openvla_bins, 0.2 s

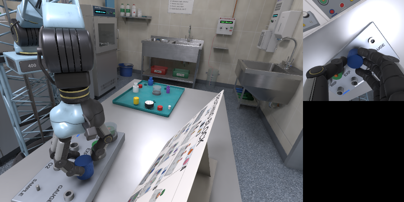R -178 152 450, -6 90 43, -84 19 -51, 39, tips 0 -28 175, 30 19 175, 0 34 179, -30 17 175. Base. Camera 439, 6 -90 -43

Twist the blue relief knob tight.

129 128 128 124 192 159 41 128 128 128 128 128 128 128 128 128 128 128 128 128 128 128
